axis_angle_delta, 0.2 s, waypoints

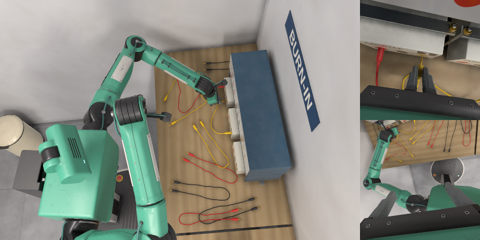R 315 147 650, -3 26 -97, 11 -96 -26, 110. L 584 519 42, 41 4 -91, 12 -99 1, 11. Base. Camera 529 -246 1611, -9 38 -92, 100 5 -8

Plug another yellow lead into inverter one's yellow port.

right position: 0.0 0.0 0.0
left position: 1.0 0.1 0.0; rotation: 0.06 -1.00 0.08 0.1; gripper: 0.0
base: 0.0 0.0 0.0
